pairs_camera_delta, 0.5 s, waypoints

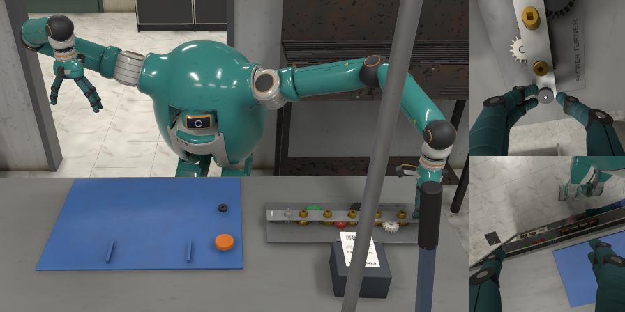R -481 -160 1463, 0 83 56, 97 14 -21, 126, tips 0 -75 146, 12 74 147, -12 74 147. L 493 142 1290, 1 83 56, 23 -55 80, 27, tips 0 23 145, 12 -21 146, -12 -21 147. Base. Camera 902, 0 -83 -56

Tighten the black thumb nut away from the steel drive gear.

R: index index_x=+0 index_y=+0 index_z=+0 middle middle_x=+0 middle_y=+0 middle_z=+0 | L: position x=+0 y=+3 z=+2 rotation rx=+0.0 ry=-9.0 rz=-6.1 grip=-1 thumb thumb_x=+0 thumb_y=-2 thumb_z=+0 index index_x=+0 index_y=+1 index_z=+0 middle middle_x=+0 middle_y=+2 middle_z=+0 | base forward=+0 left=+0 turn_left=+0.0
